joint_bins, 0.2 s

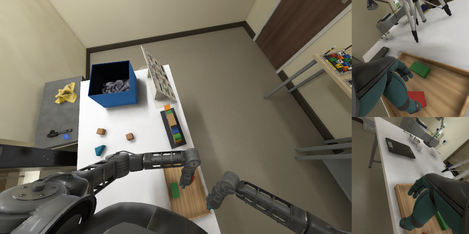R joints 31 64 -95 123 -110 69 70, 104 -239 102, 1 0 -100, -98 17 -1, 60, tips 15 9 125, 23 84 125, 6 85 125, -10 40 65. L joints 13 9 -70 92 51 -98 -104, 156 -51 91, 0 -1 -100, 100 8 0, 62, tips 15 -8 125, 24 -85 126, 7 -85 126, -10 -40 66. Torso joints 505. Base. Head 17 69. Camera 214 17 903, 35 11 -93, 30 -95 0

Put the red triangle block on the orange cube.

127 145 127 133 130 123 116 161 128 128 128 128 128 128 128 128 128 128 128 128 138 114 112 113 130 123 117 163 128 128 128 128 128 128 128 128 128 128 128 128 128 128 128 128 128 128
